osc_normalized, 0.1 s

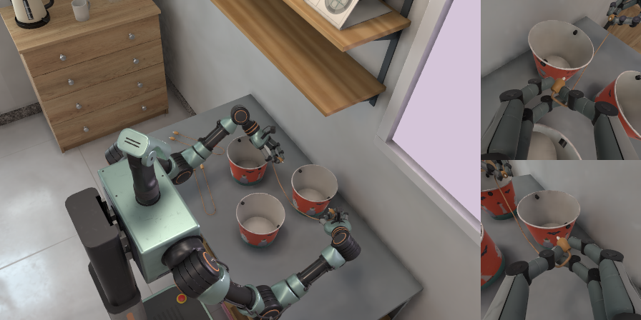R 648 -171 188, 45 71 -54, 87 -49 8, 0, tips 0 -4 143, 12 18 148, -12 -2 142. L 624 134 192, 35 -68 -65, -79 -59 19, 0, tips 0 5 142, 12 -17 148, -12 1 141. Base. Camera -147 -730 1576, 36 52 -77, 85 -53 4

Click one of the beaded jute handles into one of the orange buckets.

[0.086, 0.018, -0.029, 0.002, 0.003, 0.003, 1.00, 0.000, 0.000, 0.000, 0.000, 0.000, 0.000, 0.000, 0.000, 0.000, 0.087, 0.005, -0.031, 0.000, 0.000, 0.000, 1.00, 0.000, 0.000, 0.000, 0.000, 0.000, 0.000, 0.000, 0.000, 0.000, 0.000, 0.000, 0.000]
